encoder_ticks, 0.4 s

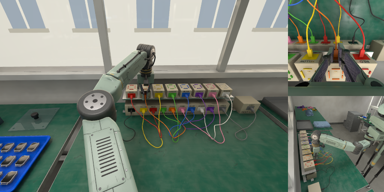R joints -45 104 85 57 -97 -99 -30, 863 171 161, 6 2 -100, -27 96 0, 12. Torso joints 596. Base. Camera 243 22 567, 82 21 -54, 25 -97 0
1541,3234,3012,2700,941,925,1709,12,596,0,0,2048

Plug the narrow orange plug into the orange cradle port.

1538,3233,3012,2704,941,925,1707,23,596,0,0,2048
